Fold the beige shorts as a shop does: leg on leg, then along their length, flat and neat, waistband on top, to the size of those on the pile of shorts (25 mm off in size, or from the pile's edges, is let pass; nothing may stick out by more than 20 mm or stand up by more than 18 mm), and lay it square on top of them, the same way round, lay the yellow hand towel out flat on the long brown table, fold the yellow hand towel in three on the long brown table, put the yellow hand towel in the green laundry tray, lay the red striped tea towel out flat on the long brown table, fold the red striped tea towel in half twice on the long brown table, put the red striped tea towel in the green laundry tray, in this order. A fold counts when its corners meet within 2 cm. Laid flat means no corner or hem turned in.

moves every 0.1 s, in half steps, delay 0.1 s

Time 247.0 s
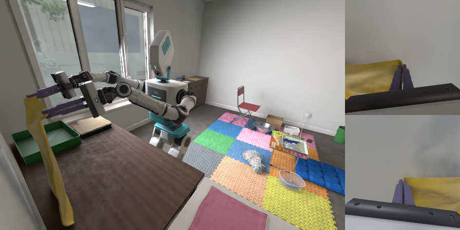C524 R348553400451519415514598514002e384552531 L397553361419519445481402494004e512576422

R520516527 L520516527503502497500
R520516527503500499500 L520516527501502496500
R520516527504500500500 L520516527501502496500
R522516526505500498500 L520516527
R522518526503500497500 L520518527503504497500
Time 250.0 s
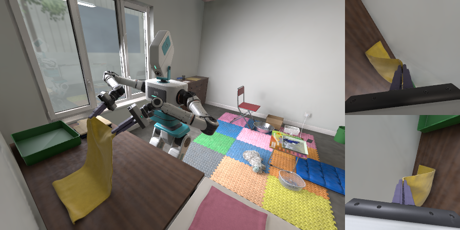C524 R382597444456547423528588538002e370556558 L430598405421547460455412484004e554591422

hold
hold
hold
hold
hold
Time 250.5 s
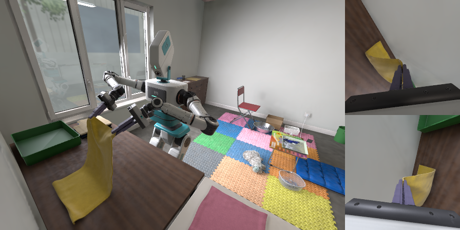C524 R382597444456547423528588538002e370556558 L430598405421547460455412484004e554591422

hold
hold
hold
hold
hold
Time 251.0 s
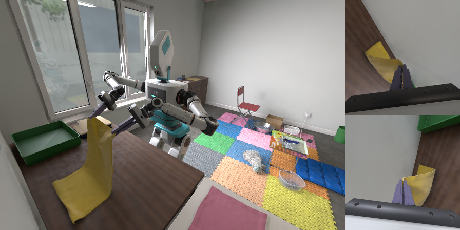C524 R382597444456547423528588538002e370556558 L430598405421547460455412484004e554591422

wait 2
R498500499 L499500497 B499500500
R497500497 L495500496 B497500500
R495500496 L493500495 B496500501
R494500493 L494498493 B495500501
R491500490 L493500491 B494500501
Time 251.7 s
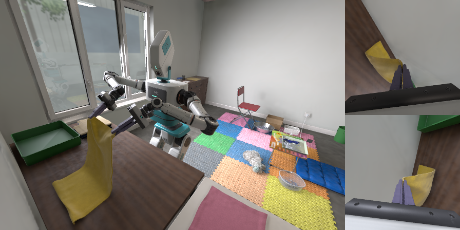C524 R382597444457547423527588538002e371556559 L430598405421547460455412484004e553591423

R489500489 L489500489 B493500501
R489500489 L487500489 B492500501
R487500489 L486498486 B490500501
R485500488 L484498485 B489500501
R484498485500502500500 L484498485500502500500 B489500501
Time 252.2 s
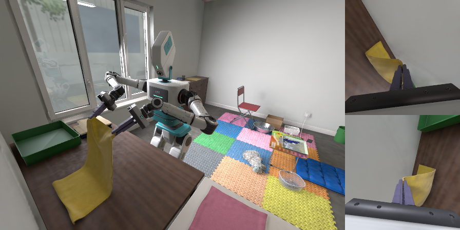C524 R382598444457547423527588538002e374557560 L430598405421547460455412484004e554592426

R483500483 L483500483 B488500502
R481500482 L482502480 B487500502
R481498482 L479500481 B486500502
R479498483 L477498481 B485500502
R479500481 L477500481 B485500502
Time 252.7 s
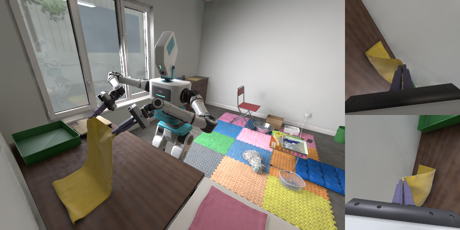C524 R382597444457547423527588538002e379558563 L431598405421547461455412484004e554592431

R477500481500502500500e504496489 L478500479 B484500502
R477500481 L476500478 B484500502
R477500481 L476500478500502500500 B484500502
R476500478 L474500477e475492497 B484500502
R474500477 L475500475 B483500502
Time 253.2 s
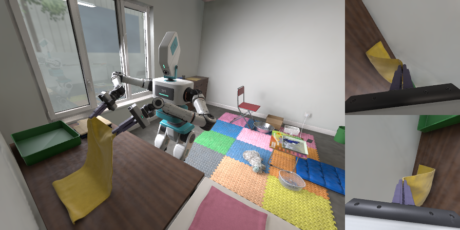C524 R383597444457547423527588538002e385558565 L431598405421547461455412483004e554592437

R476500480 L476498478 B483500502
R477500481500502500500 L476498478 B483500502
R478500479 L476500478 B484500502
R477500481 L476500478500500500500 B484500502
R477500481 L476500478 B484500502
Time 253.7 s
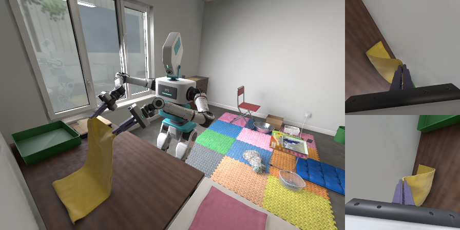C524 R383597444456547423528588538002e392559568 L431598405421548460455412483004e554591444

R477500481 L477500481500502500500 B485500502
R479500481 L479500481 B486500502
R479500483500502500500 L477500481 B486500502
R480500484 L479500481 B486500502
R482498485 L482498485 B487500502
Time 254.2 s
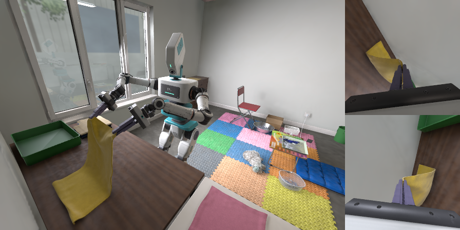C524 R383598444457547423527588538002e398560570 L431598405421548461455412483004e552590451

R482500486 L482500485 B488500501
R484500487e506496490 L482500485 B490500501
R485500490 L484500487500502500500 B491500501
R487498491 L487500489 B491500501
R490500492 L489500489 B492500501
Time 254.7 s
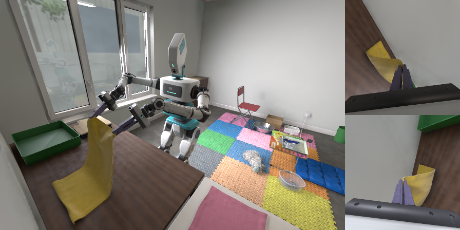C524 R383597444457546423527588538002e404560571 L431598406421548461455412483004e551589457

R492500493500502500500 L490498492 B494500501
R492500493 L492500493 B495500501
R494502493 L493502495 B496500501
R496500499 L496500499 B497500500
R497500501 L496500499
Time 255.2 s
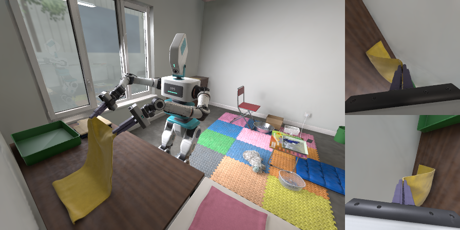C524 R383597444456546423527588538002e407561571 L431598406421547461455412483004e550588460

R497500501
hold
hold
hold
hold
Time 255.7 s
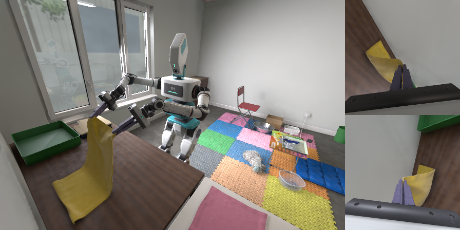C524 R383597445456546423527588538002e407561572 L431598406421547461455412483004e550588461

L500500500
hold
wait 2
R514516520503500497500 L516514519501502496500
R527530541508500497500 L532528538503502493500
R533534549508500495500 L538536545505504493500
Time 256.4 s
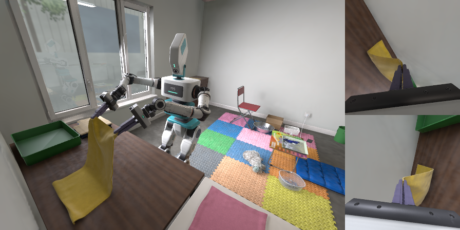C524 R385600448457548424528588539002e406561573 L433600409422549461454413483004e551589460

R533534549508500495500 L539534543505504491500
R531536548510500495500 L539536543504504491500
R531534546510500495500 L537534544504504491500
R534528545508500495500 L535528543505504493500
R534524545508500497500e493492523 L535522543505504493500
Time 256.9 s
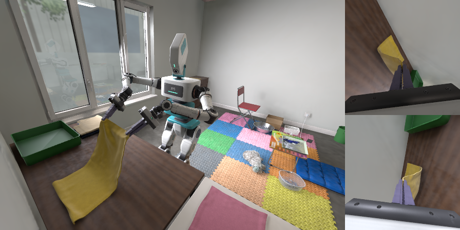C524 R394609461459555427532583545002e402562581 L444609421424555465447417482004e564594460

R534520545508500497500 L534518545503504493500
R534518545506500496500 L534518545503504493500
R532518545506500496500 L534520545505504493500
R532518540506500496500 L531518542504502495500e533496502
R520512525 L520512525501502496500
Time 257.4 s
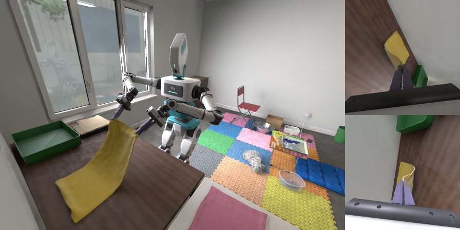C524 R403614473461560430534580550002e400561588 L453614433427561469442420481004e573595460

hold
R500502500503500499500
hold
L499498502
hold
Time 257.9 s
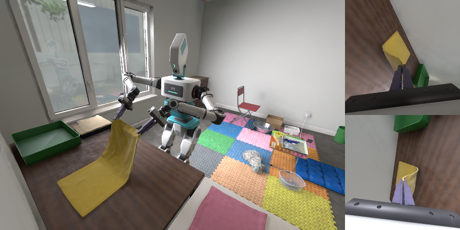C524 R405615475461561431535579551002e400561589 L455615435427561470441421481004e576595460

hold
hold
hold
R500502500 L500502500
R500510500e501506498 L500510500e500510500
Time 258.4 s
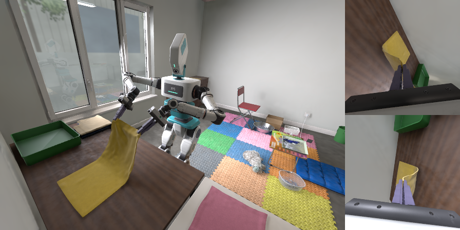C524 R405615475461561431535579551002e400561589 L455615435427561470441421481004e576595460

R500524500e501520498 L500524500e500524500
R500536500e500534500 L500536500e500536500
R500548500e500542500 L500546500e500542500
R500552500e501548498 L500552500e502546501
R500550500e500548500 L501550498e502546501
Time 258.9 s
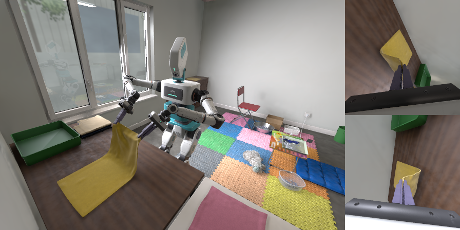C524 R405625475461561431535579551002e400568589 L455624435427561470441421481004e576602460

R500544500e500544500 L501544498e500544500
R499542502e500542500 L500542500e498544499
R499544502e500542500 L500544500e498544499
R500544500e500542500 L500544500e500544500
R502540501e501542498 L500540500e500542500
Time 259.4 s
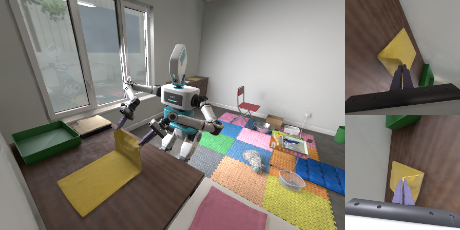C524 R404637476461561431535579551002e400581589 L455637435427561470441421481004e576615460

R502538501e501540498 L500538500e500540500
R500540500e501540498 L500538500e500538500
R500534500e500536500 L500534500e498536499
R500522500e502526501 L500522500e498528499
Re502512501
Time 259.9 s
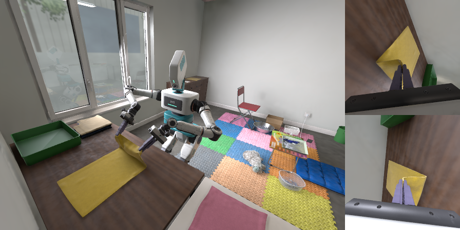C524 R405647475461561431535579551002e400592589 L455647435427561470441421481004e576626460

hold
hold
hold
hold
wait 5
R513518516 L512518518501500498500
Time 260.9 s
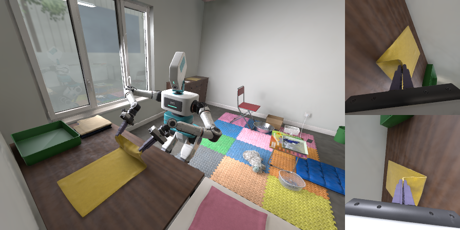C524 R405648475461561431535579551002e400593589 L455648435427561470441421481004e576627460

R526536534503500499500 L526536534501502496500
R529542541 L531544538
R530544539505500498500 L530544539501502496500
R529544537 L530544539501502496500
R529542537505502498500 L529542537501502496500
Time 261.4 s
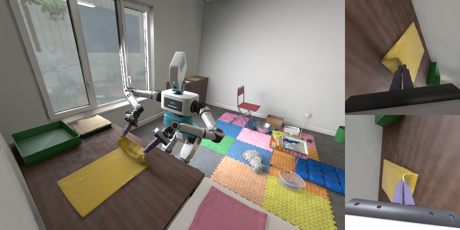C524 R412657484462563432535578552002e398598592 L462657444428563471439423482004e585631463

R524534533e496508505 L525534531501502496500
R518528526503500497500e499504504 L520526525501502496500
R517524522 L517524524
R517524522503500499500 L517524524501500496500
R517524524503500499500 L517524522
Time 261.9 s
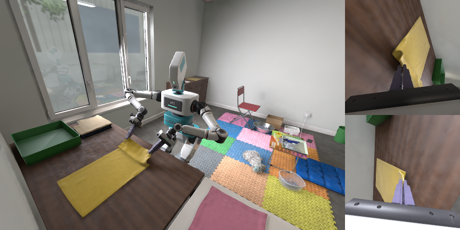C524 R417665492462565434537576554002e397600593 L467665451429565473438424482004e589633465

R517524522503500499500 L517522522501502496500
R517522522503500499500 L517524524e516498504
R517522522503500499500 L515522521
R514518518503500499500 L512516518
R509514514 L511514515501502498500
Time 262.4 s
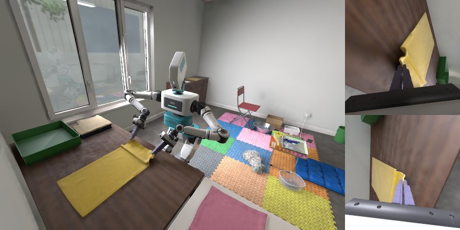C524 R422672498463566435537575555002e397604593 L472672458430567474436426482004e594634466

R508512512 L510514513
R508512512 L508512512
R510514513 L508512512
R508512512 L509512510
R506506507 L506508507
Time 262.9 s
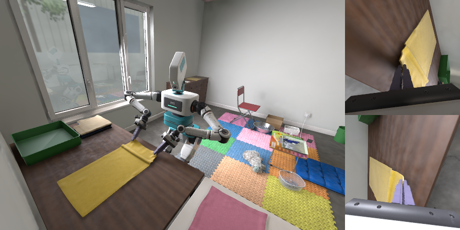C524 R424675501463567435537575555002e397606593 L475675461430567474435426482004e596635467

hold
hold
L500500500
hold
R503502503503500499500 L504500506501500498500
R507502509503500497500e500488500 L507502509
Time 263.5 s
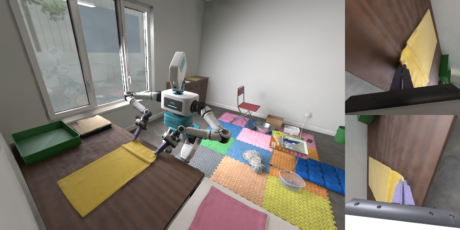C524 R425676502463567435537574555002e397607593 L476676462431567474435426482004e597635468

R508500512503500497500e503490499 L509502510501498496500
R508500512 L508502512
R508502512504500500500 L508500512501500496500
R508502512505500498500 L509500510501500496500
R509502510 L508502512501500496500
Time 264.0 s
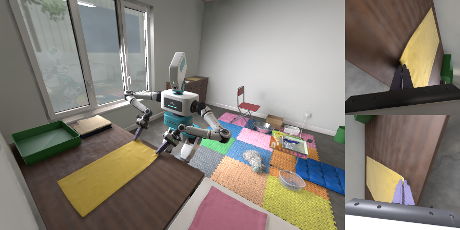C524 R428676505464569438538572558002e397606593 L478676465433569474433428481004e597635468

R509502510503500497500 L508502512501500496500
hold
R501500503 L501500503
hold
hold
L506500496
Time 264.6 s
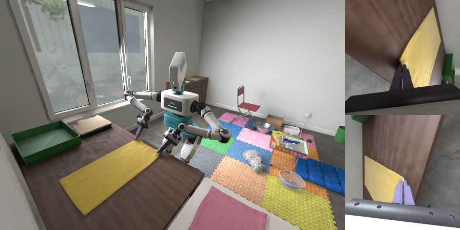C524 R429676507465571439540571559002e397605593 L479676467434571475432429480004e597635468

R500500500500500500510 L509500493500500500510
R499496497500500500509 L503498493500500500507
R498492495500500500521 L495494496500500500519
R495490492 L493490497
R495490492500500500523 L491490496500500500523
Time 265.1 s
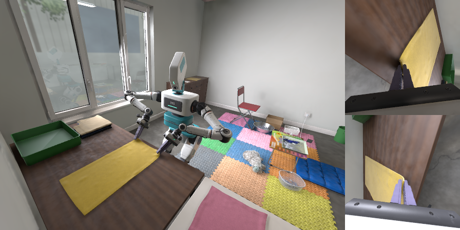C524 R429675507465571438539571559012e397605593 L480676466434571475432429480012e598634468

R495490492 L491490496e490492494
R497496497 L493492497501500498525
R502494507 L507494503
R510496519500500500504 L521496506
R514496525 L529496509
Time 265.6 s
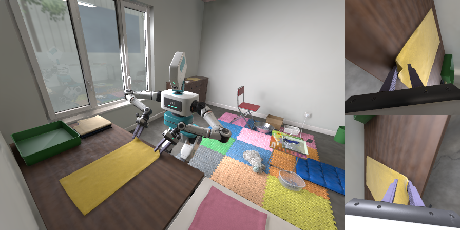C524 R428673506465571439539571559035e397603594 L479673465434571475432430480036e596633467

R514498525 L529498509500500500503
R513498527 L529498509
R512494524500500500506 L528494506500502500506
R507478516 L520478503
R504460506502500501505e502468505 L512462502500500500505
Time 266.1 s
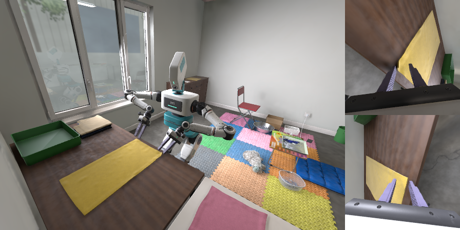C524 R431672513465570438539571559045e396604596 L487672467434571475432430480045e605629470

R501454503e504462506 L508454501
R499458502 L507456498
R499474502 L504474500
hold
hold
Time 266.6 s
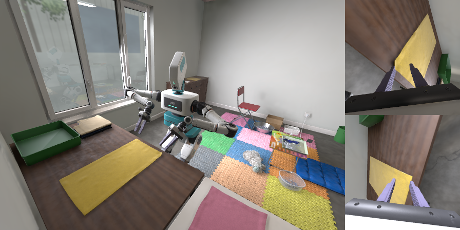C524 R432662514465571439539570559050e397597599 L489662468434571475432430480050e607624470

R498500499
L498500499500502500500
R499498497503502497500 L496496499494512493500
R500496496508502495500 L496494499488524487500
R500494496511500494500 L496494499485528483500
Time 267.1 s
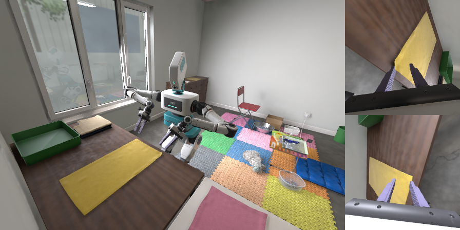C524 R432661513465572441541569560050e397596598 L489661467435572477428432487050e606624470

R501494496509500493503 L494494498484528481500
R501494496508502495500 L494494500484530481500
R500496496510502495500 L494494498485530483500
R500496496511502494500 L496494499485528483500
R499496497509502493500 L496494499485528483503
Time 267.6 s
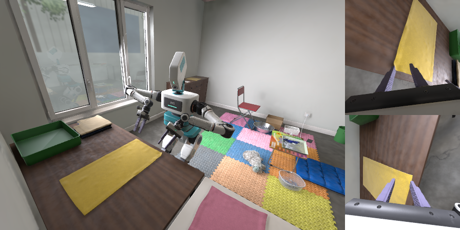C524 R432660512469581449546559567053e398593597 L487660467443581484418447521050e597623465

R500494496508502495500 L494494498483530483500
R500494496508500495500 L494494498484530481500
R501494496511500494500 L494494500486528482500e467484485
R500496496511502494500 L494494500485528483500
R500496496508502495500 L496494499485528483500
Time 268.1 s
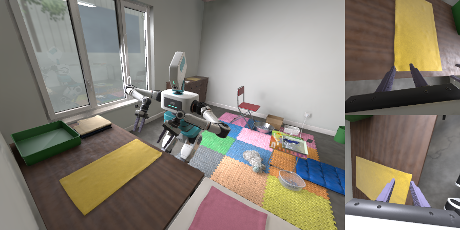C524 R432658511474586457549551571053e399591595 L486658467452587486420464548051e590621462

R500494496508502495500 L496494499485528483500
R501494496511502494500 L494492498483528483500
R501496496511502494503 L494494498483528483500
R500496496508500495500 L494494500486530482500
R500494496508500495500 L496496500486530482500
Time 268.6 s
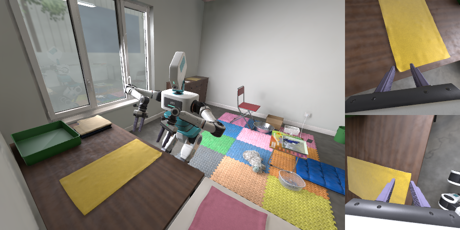C524 R432657510478591466553541574053e400590592 L484656466463591484433486573053e580617459

R501500496508502495500e507490488 L496502500490530487500
R501506496508502495500 L495506502495532490500
R501508496506500496500 L497510503495532490500
R503510497506500496500 L496510505495532490503
R503510497508502497500 L497510503497532490500
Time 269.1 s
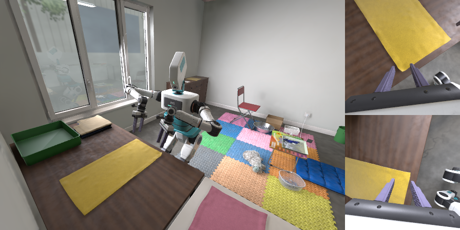C524 R432658509482595473555533577056e401588589 L483658467470594487458499591053e574616458

R502510494508502495500 L497510503497534490500
R504510495507500494500 L496512505497534490500
R503510497506500496500 L496510505495532490500
R501510496506502496500 L497510503495532490500
R501510496507502494500 L496510505498532489500
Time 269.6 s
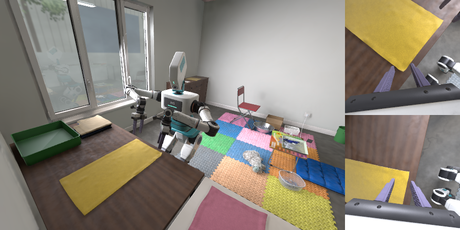C524 R433661508486597480558525578056e402590585 L482660468476597493488505599056e570616458

R503508497508500495500 L497510503498532489500
R504508495508500497500 L497510503495532490500
R504510495506500496500 L497510503495534490500
R501510496506500496500 L496510505497534490500
R501510496508502497500 L496510505497532490500
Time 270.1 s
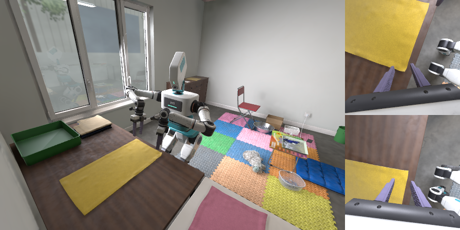C524 R434664507491599487559516579056e403591581 L481663469485599496521507597056e564616458

R503508497508502495503 L497510503495532490500
R503510497507500494500 L497510503495532490500
R503510497506500496500 L496510505497532490500
R501510496506502496500 L496512505498534489500
R502508494506502496500 L497510503497532490500
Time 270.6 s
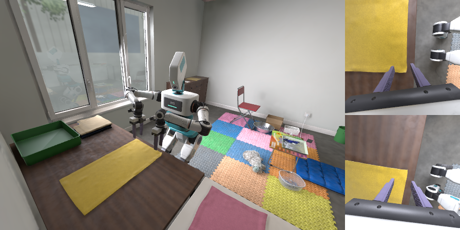C524 R435666506495600494560508579059e404593577 L480666470493600497551506586056e557615459

L497506501498518495500
hold
R500500500500500500500
hold
hold
hold
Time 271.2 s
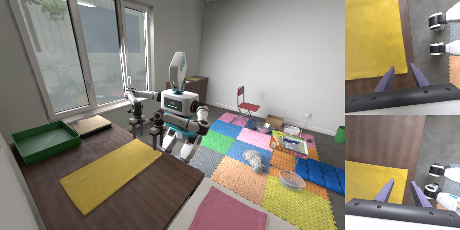C524 R435667505497600496561505579059e405594576 L480667470497600496561505579056e554615459

R500516500 L499516502
R500534500 L499534504
R500542500 L499542504
R499538502 L497538501
R500526500 L499526502
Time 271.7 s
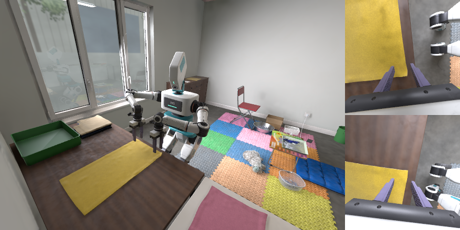C524 R435674505497600496561505579059e404597575 L480674471497600496561505579056e555618459

R498516499 L499516502
R500512500 L500512500
R500512500 L500512500
R500512500 L500512500
R500510500 L500510500
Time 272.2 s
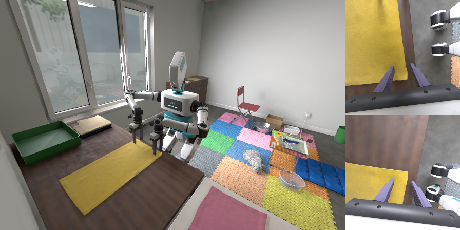C524 R435678505497600496561505579058e404599575 L479679471497600496561505579056e555620460

R500510500 L500510500
hold
hold
R499510497500500500492 L499510497500500500494
R496510494500500500485 L496510494500500500488
R494510493 L495510492
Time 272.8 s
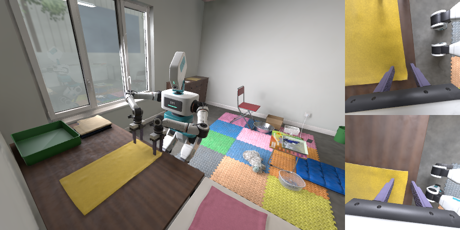C524 R435678505497600496561505579059e404600574 L479679471497600496561505579057e555621460

R493508491499500502478 L491508490497500501480
R494508493499500502500 L493508491
R494508493500500500493 L496508494499500502493
R492508493500500500500 L495508492
R494508493500500500494 L497508492500500500494
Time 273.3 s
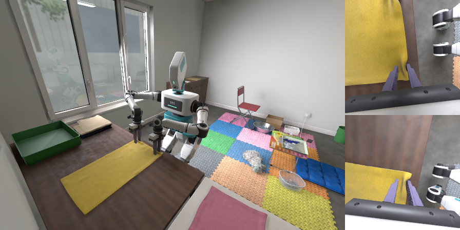C524 R433678503496600495561507579029e405600574 L478679469495600495561507579029e554620460

R494508493499500502500 L495508492498500499500
R496508494499500502495 L497508492497500501494
R494508493 L497508492
R495508496497500501494 L498508495499500502495
R494508493 L497508492497500501500
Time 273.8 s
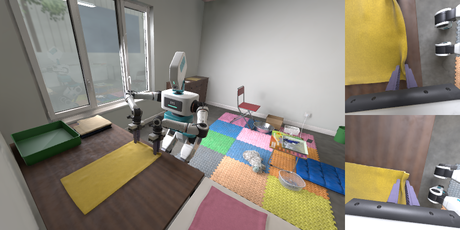C524 R432678501494600493561509579013e405600573 L476679467494600493561509579013e554620460

R495508496499500502500 L497508492497500501497
R495508496
hold
hold
hold
R496508499500500500497 L499508497501500498497
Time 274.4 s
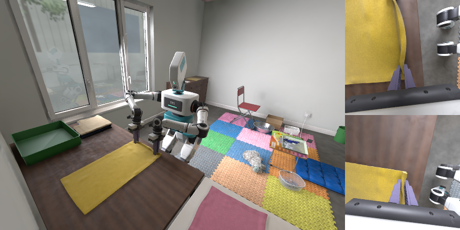C524 R432678501493599492561510579013e405600573 L476679467493599491561511579011e554620460

R495508496 L498508495501500498507
R495508496 L496508494501500498507
R495508496 L496508494
R495508496501500498497 L498508495
R496508494 L498508495
